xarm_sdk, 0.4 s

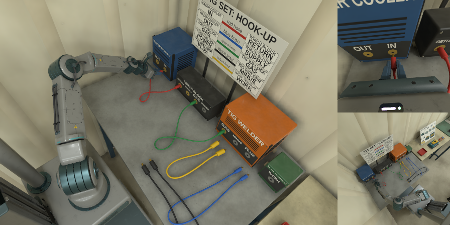R 698 335 921, 78 -8 -62, -10 -99 0, 15. Base. Camera 80 -389 1852, 42 41 -81, 75 -66 5
arm.set_servo_cartesian([697.8, 334.7, 921.0, 179.6, -51.8, -5.6])
arm.set_gripper_position(112)
base.move(0.0, 0.0, 0.0)

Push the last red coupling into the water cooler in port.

arm.set_servo_cartesian([717.6, 332.6, 922.2, 180.1, -52.0, -6.0])
arm.set_gripper_position(2)
base.move(-0.1, 0.0, 0.0)
